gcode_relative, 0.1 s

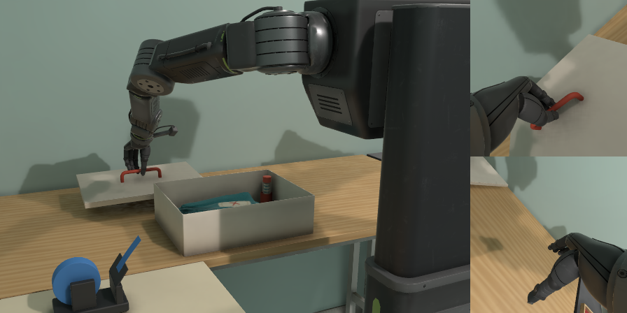R 490 -270 241, 0 0 -100, 99 17 0, 81, tips 12 -11 103, 17 85 105, 3 89 105, -11 91 102, -23 88 86. L 687 325 89, 0 4 -100, -100 -5 0, 3, tips 13 -27 105, 19 -42 105, 3 -45 104, -10 -47 102, -23 -39 91. Base. Camera -706 629 492, 89 -38 -25, -39 -92 0

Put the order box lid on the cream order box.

T2 G91 G1 X0.1 Y-0.2 Z5.7 A0.5 B0.0 C0.0 S0.0
T2 M100 (middle) 0.8 1.2 -0.7
